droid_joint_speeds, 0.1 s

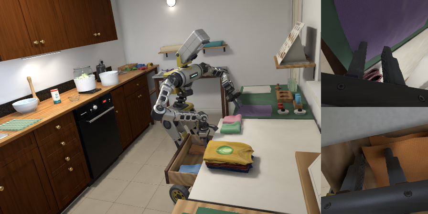R joints 33 64 -66 117 57 -70 35, 324 -260 715, 3 8 -100, 28 -96 -6, 31. L joints 26 69 -55 139 26 -55 156, 382 185 844, 61 -29 -73, 76 -5 65, 24. Torso joints 374. Base. Camera 1081 -1533 1501, -63 71 -31, 77 62 -14

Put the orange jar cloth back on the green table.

[-0.02, -0.02, -0.01, -0.02, -0.02, 0.02, 0.00, 0.72, 0.00, 0.00, 0.00, 0.00, 0.00, 0.00, 0.00, 0.78, 0.000, 0.000, 0.000, 0.00]
